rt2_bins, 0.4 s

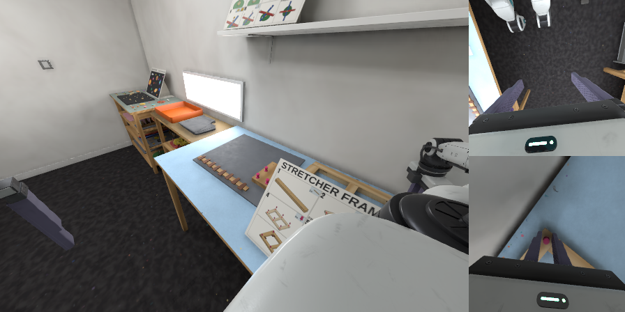R -83 -838 842, -18 -10 -98, -46 89 0, 26. L 426 113 1088, 0 0 -100, 0 100 0, 128. Base. Head -45 35. Camera 132 -62 1352, 58 -58 -57, -71 -71 0

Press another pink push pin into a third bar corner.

0 128 128 131 128 128 128 203 128 128 128 128 128 128 0 128 128 128 128 128
